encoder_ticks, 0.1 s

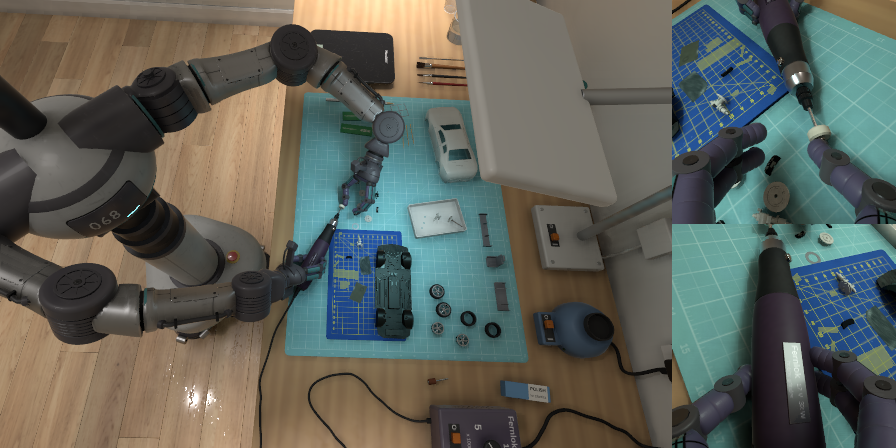R joints 95 -18 60 47 -20 -35 3, 370 208 22, -1 75 -66, 89 31 34, 25, tips 0 -19 95, 8 17 96, -8 17 97. L joints 104 78 55 70 -23 -72 -34, 339 347 27, 27 -76 -59, -94 -8 -33, 22, tips 0 18 96, 8 -15 97, -8 -15 96. Torso joints 160. Camera 519 90 699, -24 28 -93, 69 72 4
3127,1847,2728,2581,1815,1649,2078,25,0,-19,95,8,17,96,-8,17,97,3229,2939,2678,2850,1789,1228,1657,22,0,18,96,8,-15,97,-8,-15,96,160

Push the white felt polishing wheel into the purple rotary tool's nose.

3123,1837,2727,2574,1816,1648,2080,10,0,9,80,8,-9,83,-8,-8,85,3229,2934,2679,2872,1795,1252,1666,7,0,13,95,8,-14,97,-8,-15,96,160
